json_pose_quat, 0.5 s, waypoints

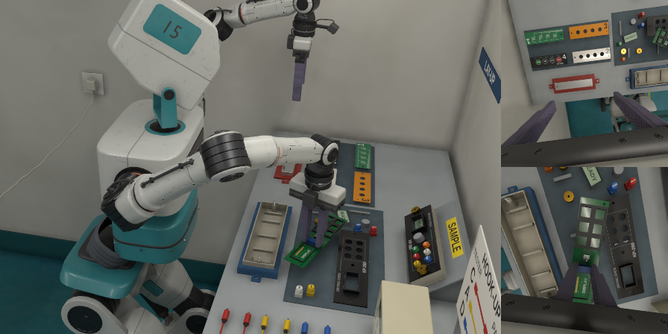R 470 -74 73, 2 3 -100, 90 -43 1, 27. L 376 375 293, 0 0 -100, 0 -100 0, 128. Base. Camera 461 -1283 955, -11 86 -50, 99 16 5
{"right": {"position": [0.470, -0.074, 0.073], "rotation": [0.008, -0.845, -0.534, -0.018], "gripper": 0.027}, "left": {"position": [0.376, 0.375, 0.293], "rotation": [0.000, -1.000, 0.000, 0.000], "gripper": 0.128}, "base": [0.000, 0.000, 0.000]}

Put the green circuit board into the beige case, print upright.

{"right": {"position": [0.440, -0.044, 0.077], "rotation": [0.002, -0.996, -0.088, -0.012], "gripper": 0.021}}
